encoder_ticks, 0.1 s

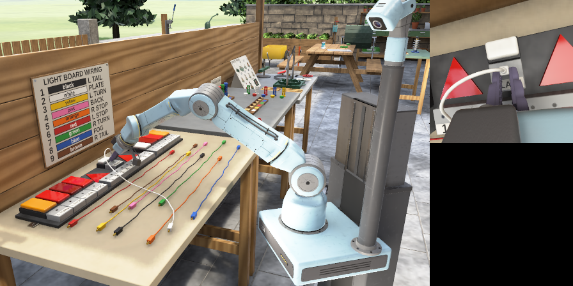R joints 24 50 -19 72 28 25 -30, 683 -426 896, 53 -38 -76, -57 -82 1, 12. Torso joints 427. Base. Camera 631 1047 1460, -23 -91 -33, -97 24 0
2320,2621,1827,2865,2366,2329,1703,12,427,0,0,2048

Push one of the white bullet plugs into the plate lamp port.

2316,2623,1820,2861,2360,2338,1706,27,427,0,0,2048
